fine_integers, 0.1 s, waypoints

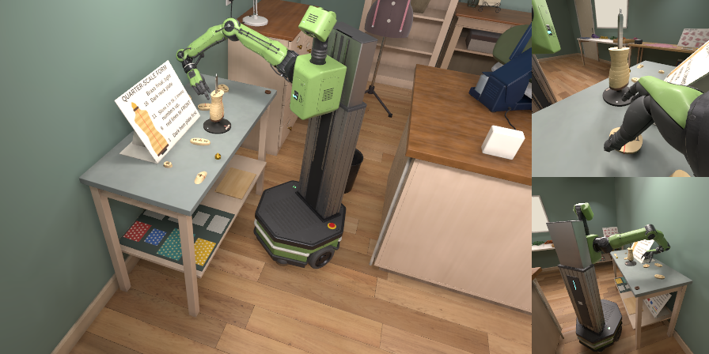R 368 -427 862, -43 37 -82, 46 88 15, 61, tips 15 -5 125, 15 99 125, 6 44 74, -10 40 66. Base. Camera 1089 1216 1811, -43 -64 -64, -85 52 6
36835,-42710,86237,-5633,-25181,-3723,6137,1493,-505,12453,1498,9869,12536,646,4395,7379,-990,4011,6623,0,0,0

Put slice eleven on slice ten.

36952,-42701,84374,-5664,-25187,-3805,6073,1476,-498,12455,1503,9866,12538,647,4321,7319,-990,3983,6547,2,0,-6
